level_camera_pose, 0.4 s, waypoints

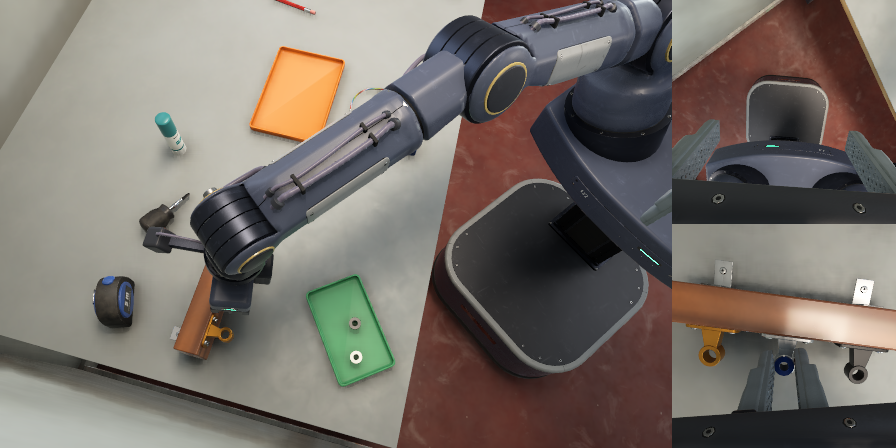R -130 667 177, -17 98 1, 4 0 100, 17. L 347 412 134, 0 100 0, -61 0 79, 110. Camera 743, 2 93 38, 100 -2 0
R468667294483598501504500600017 L587603283500600500439500579110

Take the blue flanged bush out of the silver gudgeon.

R467667294483598501504500600019
